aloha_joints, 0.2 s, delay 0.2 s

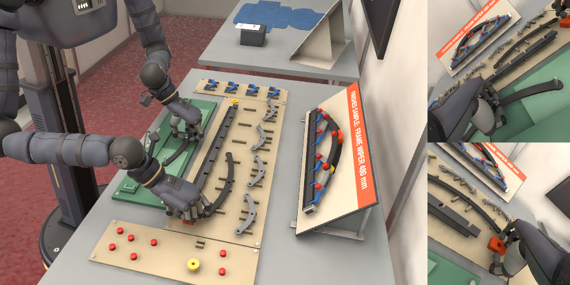R joints 9 27 -14 94 26 -51 3, 561 -258 3, 13 3 -99, 97 21 13, 19, tips 17 23 107, 17 70 108, 6 44 74, -10 40 66, -22 39 59. L joints 13 10 -58 107 -18 -91 68, 412 5 10, 1 -2 -100, -98 -19 0, 6, tips 17 -31 107, 18 -60 108, 6 -45 63, -10 -43 56, -22 -42 51. Torso joints 767. Camera 865 -791 658, -34 74 -58, 90 43 2
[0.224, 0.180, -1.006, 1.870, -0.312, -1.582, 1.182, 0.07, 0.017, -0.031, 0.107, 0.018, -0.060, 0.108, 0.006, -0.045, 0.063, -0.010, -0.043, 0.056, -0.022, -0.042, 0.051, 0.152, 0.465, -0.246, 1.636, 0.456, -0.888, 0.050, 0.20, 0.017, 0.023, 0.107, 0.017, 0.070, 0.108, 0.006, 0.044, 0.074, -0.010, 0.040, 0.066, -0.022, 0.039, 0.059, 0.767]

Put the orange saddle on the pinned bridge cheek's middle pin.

[0.222, 0.181, -1.005, 1.863, -0.313, -1.573, 1.185, 0.00, 0.017, -0.036, 0.103, 0.019, -0.053, 0.105, 0.006, -0.045, 0.063, -0.010, -0.043, 0.056, -0.021, -0.041, 0.052, 0.154, 0.462, -0.247, 1.629, 0.454, -0.882, 0.048, 0.12, 0.017, 0.027, 0.107, 0.018, 0.064, 0.108, 0.006, 0.044, 0.075, -0.010, 0.040, 0.066, -0.021, 0.039, 0.058, 0.767]
